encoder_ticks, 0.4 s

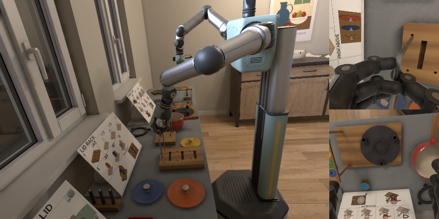R joints -30 128 21 121 -61 20 53, 439 -370 377, 0 0 -100, 0 100 0, 126, tips 0 -75 145, 23 74 147, 0 74 147, -23 74 147. L joints 82 48 -105 102 -57 -26 138, 580 245 194, 36 0 -93, -93 2 -36, 0, tips 0 18 144, 23 7 136, 0 13 119, -23 6 135. Torso joints 853. Base. Camera 413 1145 686, 12 -92 -37, -99 -8 -11
1702,3499,2290,3424,1359,2271,2652,126,0,-75,145,23,74,147,0,74,147,-23,74,147,2979,2591,857,3211,1400,1752,3622,0,0,18,144,23,7,136,0,13,119,-23,6,135,853,0,0,2048

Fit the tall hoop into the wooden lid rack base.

1702,3499,2290,3425,1360,2270,2653,126,0,-75,145,23,74,147,0,74,147,-23,74,147,2969,2585,850,3211,1411,1723,3660,0,0,2,137,23,13,132,0,17,119,-23,12,131,854,0,0,2048
